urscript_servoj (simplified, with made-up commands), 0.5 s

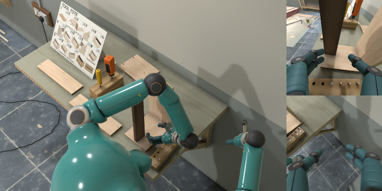R joints 77 47 -47 80 -90 76 -111, 586 -94 214, 22 49 -85, 91 -42 -1, 60, tips 0 -39 146, 12 38 147, -12 38 147. L joints 120 18 -129 95 -56 96 95, 335 189 131, -27 82 -50, 94 34 5, 61, tips 0 45 146, 12 -32 147, -12 -34 147. Torso joints 486. Base. Camera -202 -713 1605, 31 58 -76, 86 -50 -3
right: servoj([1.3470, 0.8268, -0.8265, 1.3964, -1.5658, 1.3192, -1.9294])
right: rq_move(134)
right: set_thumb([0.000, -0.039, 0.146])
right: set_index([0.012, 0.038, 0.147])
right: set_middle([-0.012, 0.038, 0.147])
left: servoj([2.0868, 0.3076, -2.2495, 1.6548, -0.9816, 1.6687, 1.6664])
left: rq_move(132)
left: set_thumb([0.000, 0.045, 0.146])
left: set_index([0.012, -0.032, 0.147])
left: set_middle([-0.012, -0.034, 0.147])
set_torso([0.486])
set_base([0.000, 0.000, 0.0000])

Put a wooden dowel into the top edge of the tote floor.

right: rq_move(133)
left: servoj([2.1392, 0.5383, -2.1693, 1.8090, -1.0687, 1.3830, 1.6947])
left: rq_move(202)
left: set_thumb([0.000, 0.024, 0.146])
left: set_index([0.012, -0.017, 0.147])
left: set_middle([-0.012, -0.017, 0.147])
